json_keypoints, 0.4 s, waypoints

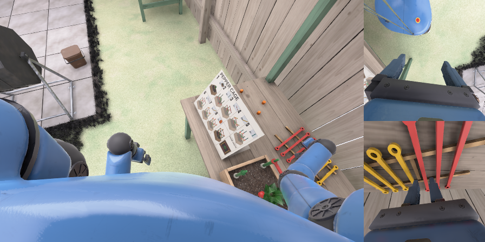R 484 -628 746, 32 -32 -89, 71 71 0, 27. L 212 238 900, 0 0 -100, 0 100 0, 94. Base. Camera 91 11 1618, 44 9 -90, 19 -98 0
{"right": {"points": [445.4, -590.0, 852.8, 467.5, -644.6, 745.7, 500.6, -611.6, 745.9]}, "left": {"points": [211.8, 237.7, 1020.4, 211.8, 294.7, 900.4, 211.9, 180.7, 900.4]}, "base": [0.0, 0.0, 0.000]}

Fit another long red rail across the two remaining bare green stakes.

{"right": {"points": [446.6, -588.0, 832.3, 468.2, -643.3, 725.4, 501.6, -610.5, 725.4]}, "left": {"points": [212.0, 238.0, 1020.2, 212.0, 295.0, 900.2, 212.0, 181.0, 900.2]}, "base": [-0.2, -0.1, 0.000]}
